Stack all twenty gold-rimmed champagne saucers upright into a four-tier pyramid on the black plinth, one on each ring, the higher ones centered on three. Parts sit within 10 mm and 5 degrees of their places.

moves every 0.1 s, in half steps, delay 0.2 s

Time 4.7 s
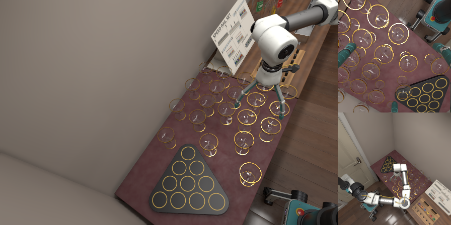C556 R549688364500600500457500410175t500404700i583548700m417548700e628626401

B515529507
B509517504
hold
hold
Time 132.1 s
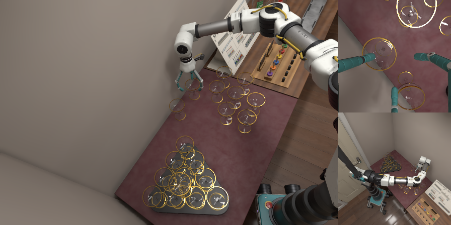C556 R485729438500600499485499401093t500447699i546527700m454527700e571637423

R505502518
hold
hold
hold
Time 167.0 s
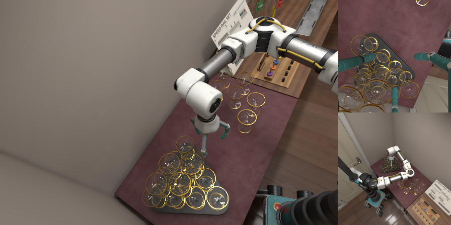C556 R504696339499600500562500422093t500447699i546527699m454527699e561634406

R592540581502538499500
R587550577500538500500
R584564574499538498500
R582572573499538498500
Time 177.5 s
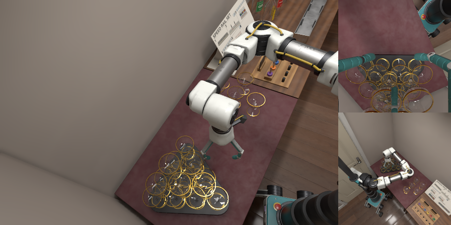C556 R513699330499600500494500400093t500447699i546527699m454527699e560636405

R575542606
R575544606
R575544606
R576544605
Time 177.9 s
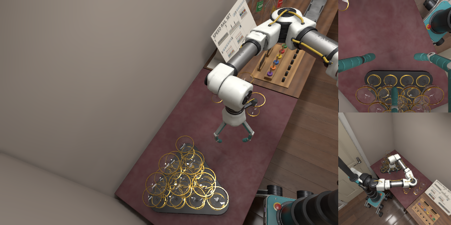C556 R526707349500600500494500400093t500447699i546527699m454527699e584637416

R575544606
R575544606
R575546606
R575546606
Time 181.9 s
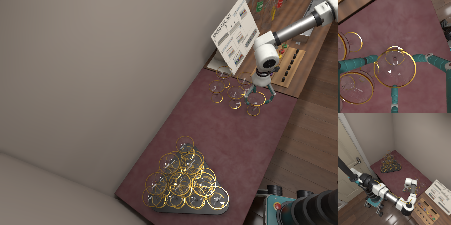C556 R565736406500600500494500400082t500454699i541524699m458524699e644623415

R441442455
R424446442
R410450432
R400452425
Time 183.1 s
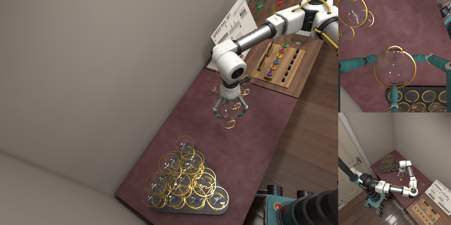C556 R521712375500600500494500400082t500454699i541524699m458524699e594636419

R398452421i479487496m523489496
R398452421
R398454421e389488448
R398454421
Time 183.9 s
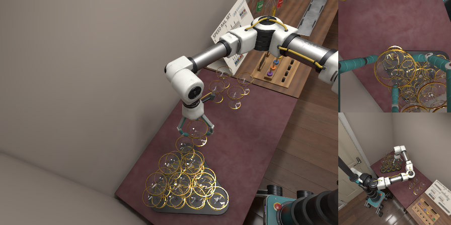C556 R484697348501600500494500400082t500454699i541524699m459525699e552634400

R446502459
R464510471m521487496
R482514483
R495514492
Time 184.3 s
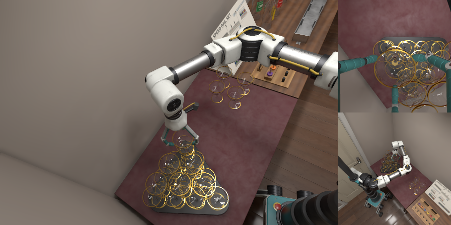C556 R472696339501600500494500400082t500454699i541524699m459525699e542633391

hold
hold
hold
hold
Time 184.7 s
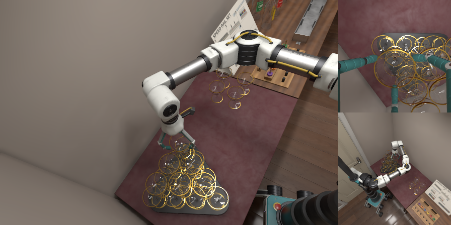C556 R470698338500600500494500400082t500454699i541524699m458524699e542634390

hold
R502508496500502500500
R501518494
R501528494
R501528494i478489496m522488496
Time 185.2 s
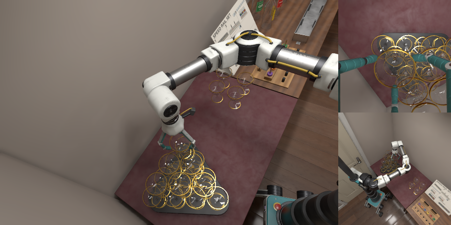C556 R470700338500600500494500400082t500454699i541524699m458524699e542635390

R501524494
R502518496
R501512497
R501506497
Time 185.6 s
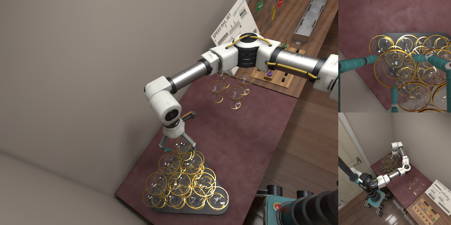C556 R470704337500600500494500400082t500454699i541525699m458524699e542637390

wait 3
R503498498t500507500i489494499m511494499
Rt500501500i500500501m500500501
Rt500499500i501500500m499500500
Rt500499500i501501500m499501500
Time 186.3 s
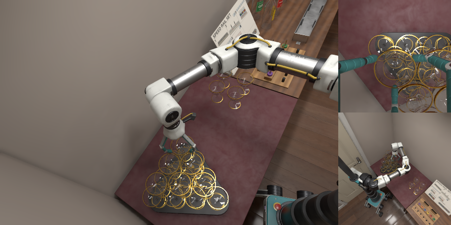C556 R470706337500600500494500400083t500453699i541525699m458524699e542638390

R501498497t500498500i501501500m499501500
Rt500498500i502501500m498501500
Rt500495500i503502500m497502500
Ri503501500m498501500
hold
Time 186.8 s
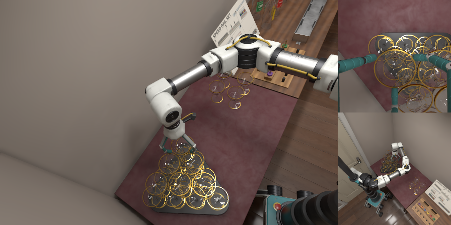C556 R470706337500600500494500400091t500449699i545527700m454526700e542638390

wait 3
R501492497
R502484499
R503474501
R507466503
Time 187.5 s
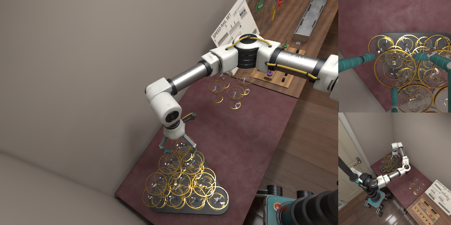C556 R470705337500600500494500400094t500446699i546527700m454527700e542638390

R514460517500498500500
R522458533500496500500
R531464558500492500500
R542472578500488500500
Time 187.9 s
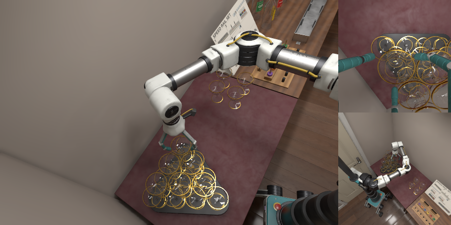C556 R472699340500600500495500400094t500446699i546527700m454527700e544635392

R552484597500486500500
R558492610500484500500
R563496617502482499500
R564498619502482499500
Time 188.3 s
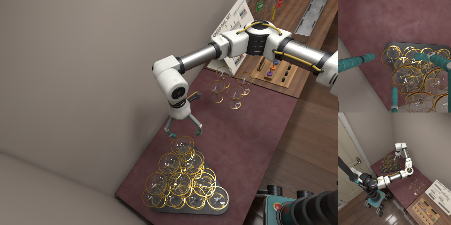C556 R480696356499600500502500400094t500446699i546527700m454527700e556634403

R563502617502482499500
R561508615500482500500
R559520612500482500500e590498539
R558532610502482499500e586500532
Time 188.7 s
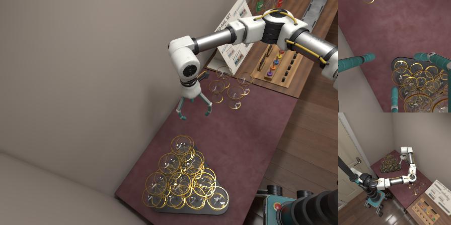C556 R490697378500600500514500401094t500446699i546527700m454527700e572633412

R556546607502482499500e582504527
R554556603502482499500e576510522
R553566602500484500500e574510518
R554570601500484500500
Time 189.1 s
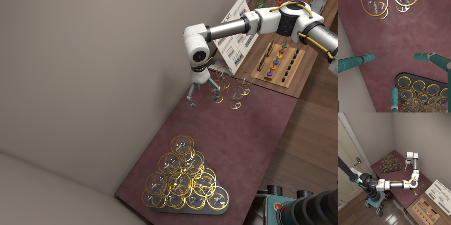C556 R499703395500600500523500403094t500446699i546527700m454527700e584633416

R554572601500482500500
R553570599503482501500
R551570596503482501500
R549566592501484502500
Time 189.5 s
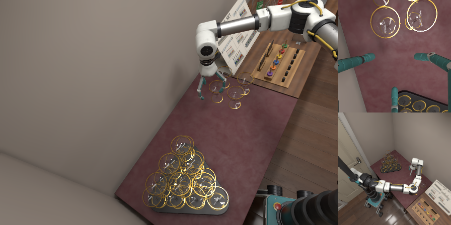C556 R509717415500600499535499406094t500446699i546527700m454527700e598636419

R544558581500486500500
R537546567500488500500
R526532547
R518520531503494501500
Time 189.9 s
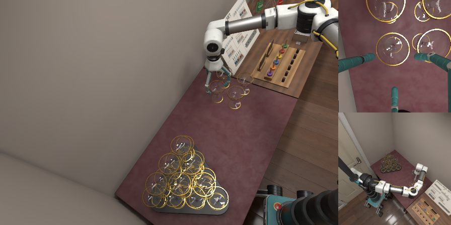C556 R517728430500600499543499410094t500446699i546527700m454527700e604637420

R510510515
R505502504
hold
hold
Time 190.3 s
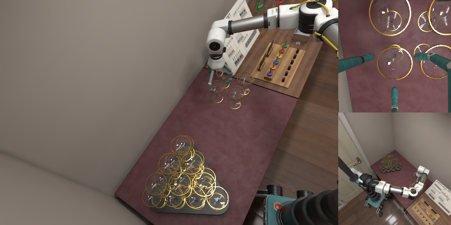C556 R519731435500600500545500411094t500446699i546527700m454527700e605638420

R502510496t500498501i502501500m498501500
R501524494
R501534494
R501534497
R501526497
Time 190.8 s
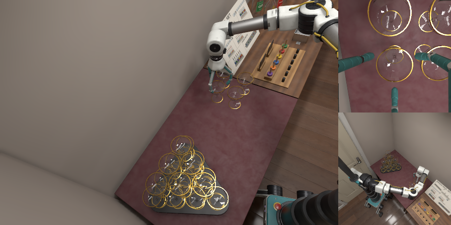C556 R519735435500600500545500411098t500444700i548528700m452528700e605639420

R502518499
hold
hold
hold
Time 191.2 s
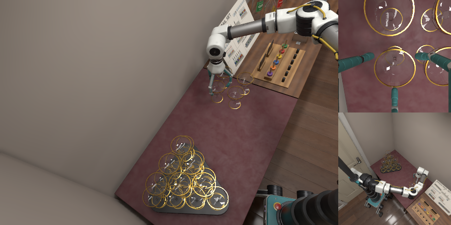C556 R519739435500600500545500411098t500444700i548528700m452528700e604640419

R502496496
hold
Rt500502500i498498500m502499500
Rt500507500i493496500m507496500
Rt500511500i490494500m510494500
Rt500500499i499499500m501499500
Rt500504499i493496499m507496499
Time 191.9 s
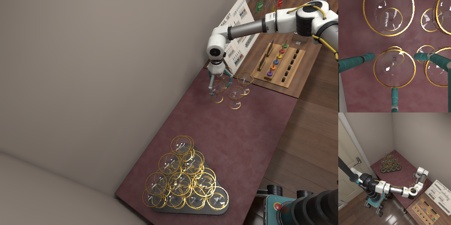C556 R519739435500600500545500411088t500449700i543525700m456525700e604640419

Rt500512499i485492498m516491498
R501496497t500518498i478488496m522487496
R501492497i479488496
R501484497t500515498i479487496m522488496
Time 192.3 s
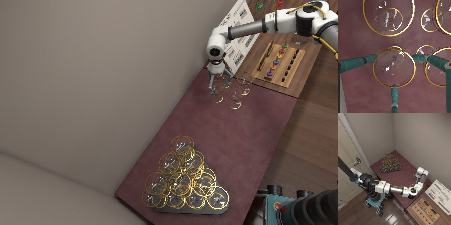C556 R519739435500600500545500411082t500452699i541524699m458524699e604640419

R499472496
R499458491
R495442482
R489430469
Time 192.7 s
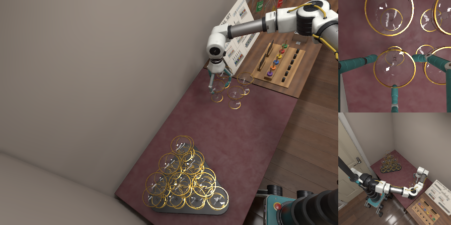C556 R519736434500600500545500411082t500453699i541524699m459524699e604639420

R480420451
R472416435
R464412420
R459410412e467484498
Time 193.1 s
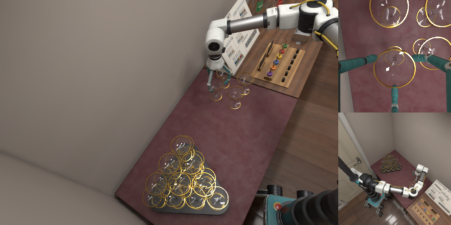C556 R516724428500600501545500411082t500453699i541524699m459524699e604636420

R457410406e459484496
R456408404e451484494
R457410402e447488492
R457410402e443488490
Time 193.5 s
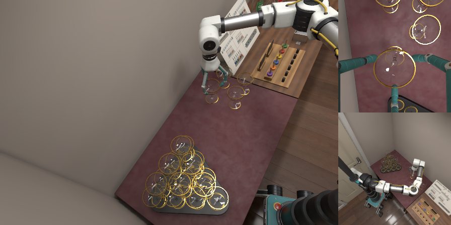C556 R508708412500600501545501411082t500453699i541524699m459524699e597634419

R457410402e436484487
R457408402e431480483
R458408403e426478479
R458408403e427474476
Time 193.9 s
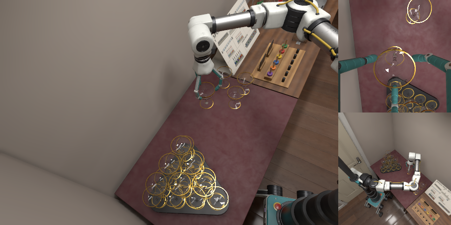C556 R500693395500600501545501411082t500453699i541524699m459524699e586631417

R457414402
R457416402
R453426397
R451440393498500501500
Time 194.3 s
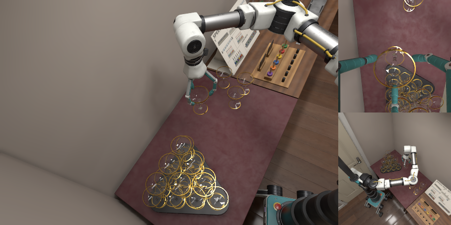C556 R492678379500600501545500411082t500453699i541524699m459524699e572626412

R450456387
R447470384
R447482379
R445490376
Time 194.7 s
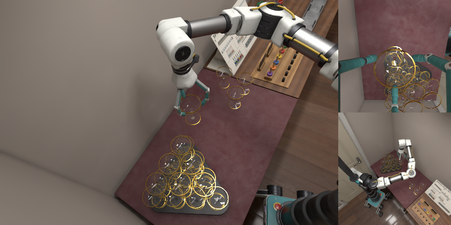C556 R483670360500600500545500411082t500453699i541524699m459524699e556622403

R444496374
R444496374
R444498374e432468418
R445498376
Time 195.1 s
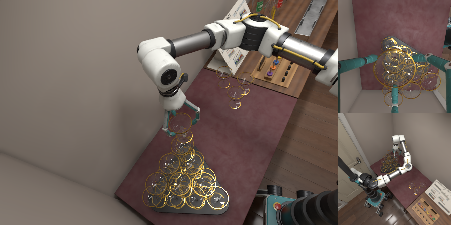C556 R473669338500600500545500411082t500453699i541524699m459524699e541621389

R447496379
R447496384
R453496399
R461496415
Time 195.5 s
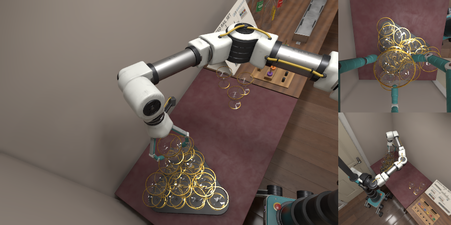C556 R463669317501600500545500411082t500453699i541524699m459524699e529616373

R475496440
R485496459
R493498478
hold
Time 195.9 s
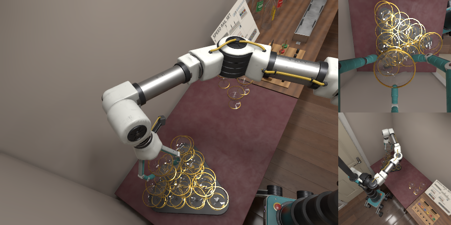C556 R457669305500600500545500411082t500453699i541524699m459524699e524615362

R502498496
hold
hold
hold
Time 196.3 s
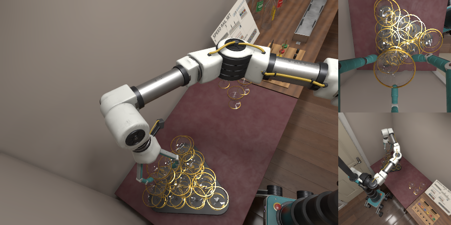C556 R456669304500600500545500411082t500453699i541524699m459524699e523615361

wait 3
R503508498i479489497
R503518498
R504528499
R502528499
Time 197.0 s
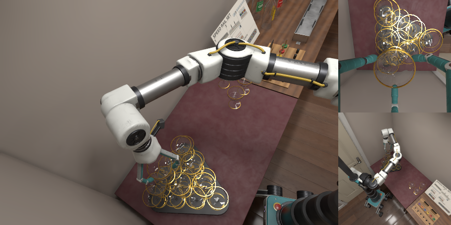C556 R457671304500600500545500411082t500453699i540524699m459524699e523616361

R503524498
R502520496
R502512496
R501506497
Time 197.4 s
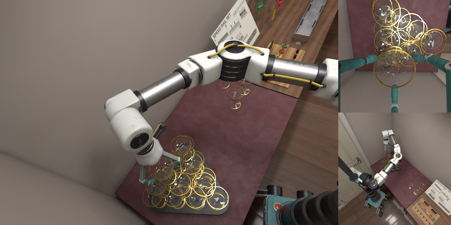C556 R457675305500600500545500411082t500453699i540524699m459524699e523618362

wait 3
R503498498t500511499i484491498m517492498
Rt500504500i495497500m506497500
Rt500499500i501500500m499500500
Rt500499500i501500500m499500500
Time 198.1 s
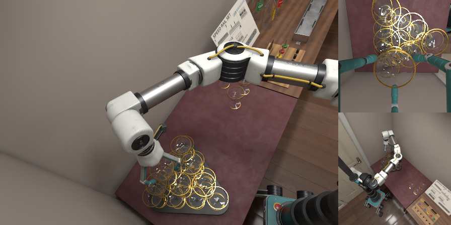C556 R457677305500600500545500411083t500452699i541525700m458525700e523619362

Rt500498500i501501500m499500500
Rt500498500i502501500m499501500
Rt500496500i504502500m497502500
Rm497502500
Rm498501500
Ri501500500
hold
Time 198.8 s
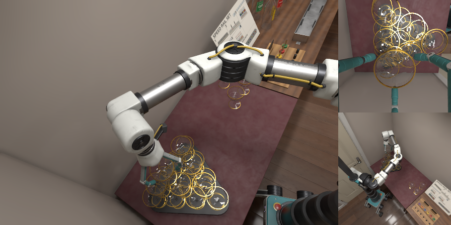C556 R457677305500600500545500411094t500447699i546527700m454527700e523619362

hold
R502488496
R502476496
R503456498
R508442504
R517432518
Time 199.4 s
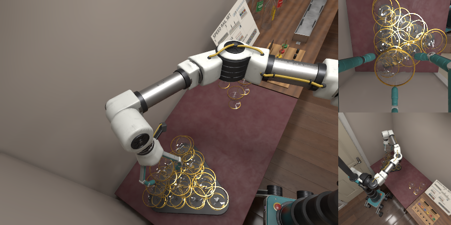C556 R457674305500600500545500411094t500447699i546527700m454527700e523617362

R528430532
R541440552e531462551
R555456569e546464573
R567474587e557478590
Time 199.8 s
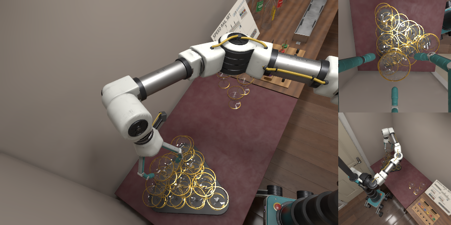C556 R461662310499600500545500411094t500447699i546527700m454527700e526611367

R575490596e570482600
R579508601e580492603
R579520599
R577536595
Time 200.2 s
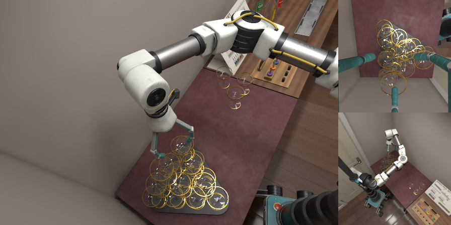C556 R472660326499600500545500411094t500447699i546527700m454527700e539607384

R573546593
R569560591
R570566588
R569570586
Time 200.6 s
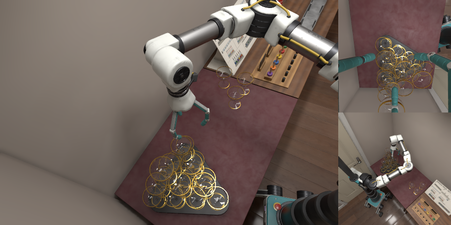C556 R485668344499600500545500411094t500447699i546527700m454527700e553612400

R569572586
R570572588
R570572588
R569572586
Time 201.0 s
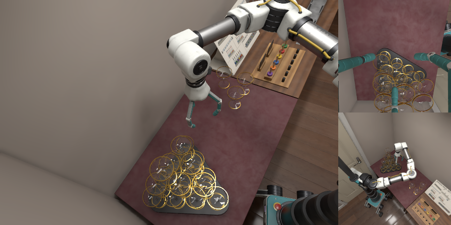C556 R497681360499600500545500411094t500447699i546527700m454527700e570620411

R567572587
R567572587
R567572587
R569572586
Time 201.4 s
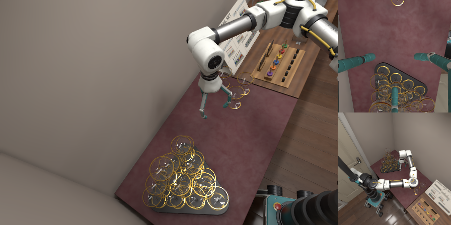C556 R509694376500600500545500411094t500447699i546527700m454527700e588626418

R570572588502500499500
R570572588
R568572589
R567572587
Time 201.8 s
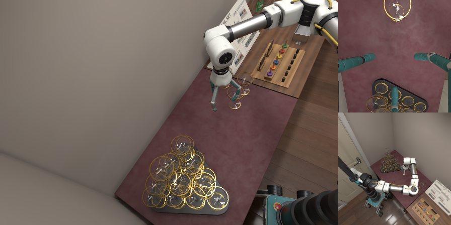C556 R521707392500600500545500411094t500447699i546527700m454527700e605629420

R567572587
R568570585
R563566581
R556556571
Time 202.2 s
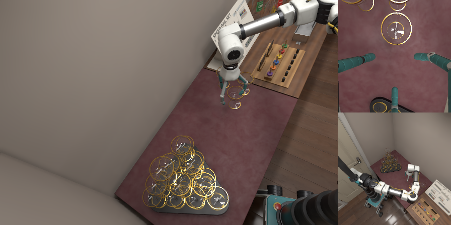C556 R533721407500600500545500411094t500447699i546527700m454527700e619630420

R546546559
R534532540
R522520526
R513510513
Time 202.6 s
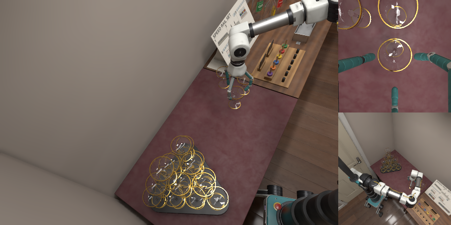C556 R541730419500600500545500411094t500447699i546527700m454527700e626630419

hold
hold
hold
hold
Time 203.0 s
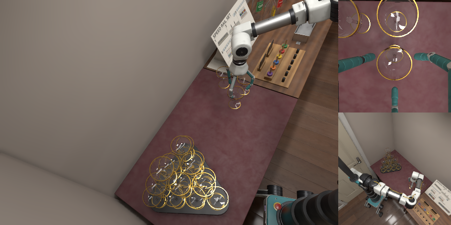C556 R543731421500600500545500411094t500447699i546527700m454527700e627630419

hold
R499496496
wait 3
R501510497t500497500i502501500m498501500
R501524497
R501534497
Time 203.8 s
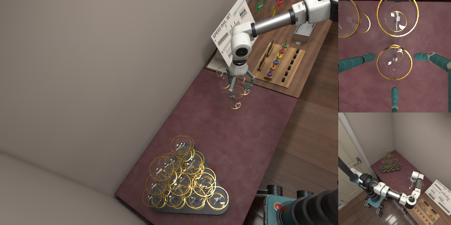C556 R542731421500600500545500411094t500447699i546527700m454527700e627630419

R501536497
R502526496
R503518498
hold
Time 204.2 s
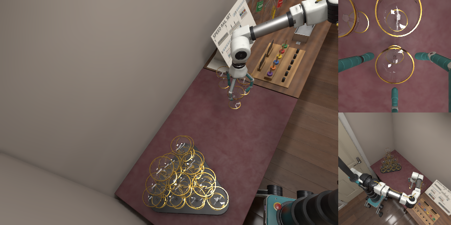C556 R542737421500600500545500411098t500444699i548528700m452528700e625631420

hold
hold
hold
Rt500506500i495497500m505497500
